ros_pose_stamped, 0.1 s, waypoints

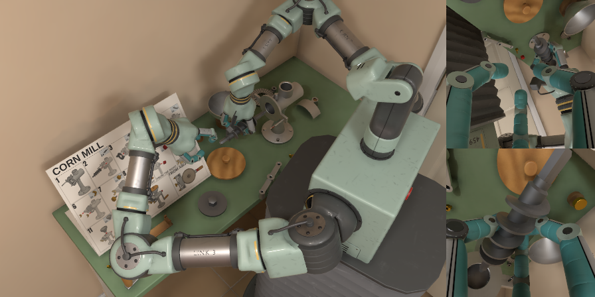R 438 -137 153, 8 -10 -99, 97 -24 10, 11, tips 0 -26 144, 7 5 141, -5 5 142. L 434 50 270, -17 -61 -77, 95 -30 2, 36, tips 0 26 146, 22 -13 146, -22 -13 146. Base. Camera -36 660 1227, 34 -51 -79, -83 -55 0
right_pose: {position: {x: 0.4381, y: -0.1372, z: 0.1534}, orientation: {x: 0.787, y: 0.613, z: 0.000, w: 0.065}}
right_gripper: {position: 0.0114}
right_thumb: {thumb_x: 0.0000, thumb_y: -0.0256, thumb_z: 0.1440}
right_index: {index_x: 0.0074, index_y: 0.0045, index_z: 0.1406}
right_middle: {middle_x: -0.0050, middle_y: 0.0047, middle_z: 0.1421}
left_pose: {position: {x: 0.4341, y: 0.0503, z: 0.2703}, orientation: {x: 0.761, y: 0.554, z: -0.265, w: 0.210}}
left_gripper: {position: 0.0356}
left_thumb: {thumb_x: 0.0000, thumb_y: 0.0261, thumb_z: 0.1464}
left_index: {index_x: 0.0224, index_y: -0.0126, index_z: 0.1462}
left_middle: {middle_x: -0.0224, middle_y: -0.0125, middle_z: 0.1462}
base: {forward: 0.0000, left: 0.0000, turn_left: 0.000}

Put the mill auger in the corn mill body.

right_pose: {position: {x: 0.4375, y: -0.1398, z: 0.1549}, orientation: {x: 0.787, y: 0.614, z: -0.001, w: 0.065}}
right_gripper: {position: 0.0139}
right_thumb: {thumb_x: 0.0000, thumb_y: -0.0051, thumb_z: 0.1333}
right_index: {index_x: -0.0167, index_y: -0.0085, index_z: 0.1206}
right_middle: {middle_x: 0.0198, middle_y: -0.0077, middle_z: 0.1201}
left_pose: {position: {x: 0.4344, y: 0.0489, z: 0.2692}, orientation: {x: 0.754, y: 0.560, z: -0.272, w: 0.209}}
left_gripper: {position: 0.0360}
left_thumb: {thumb_x: 0.0000, thumb_y: 0.0264, thumb_z: 0.1461}
left_index: {index_x: 0.0227, index_y: -0.0127, index_z: 0.1463}
left_middle: {middle_x: -0.0228, middle_y: -0.0126, middle_z: 0.1463}
base: {forward: 0.0001, left: 0.0006, turn_left: 0.000}
